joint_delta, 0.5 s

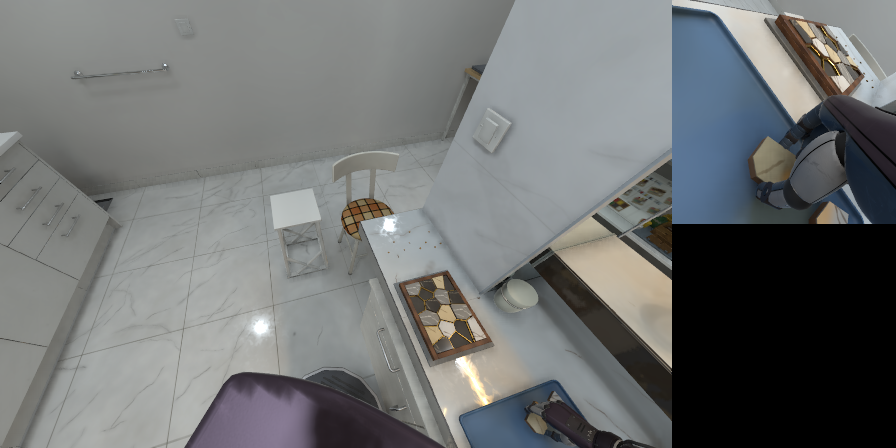R joints 21 61 -81 40 -11 53 44, 288 -450 19, 1 2 -100, 52 85 2, 23, tips 13 13 105, 13 61 105, 6 37 60, -8 34 53, -18 33 49. Torso joints 902. Base. Camera 119 27 767, 56 25 -79, 41 -91 0

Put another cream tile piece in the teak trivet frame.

R501601502694512387560485t500509499i501493499m500500495r499500496l501500496 B500500500
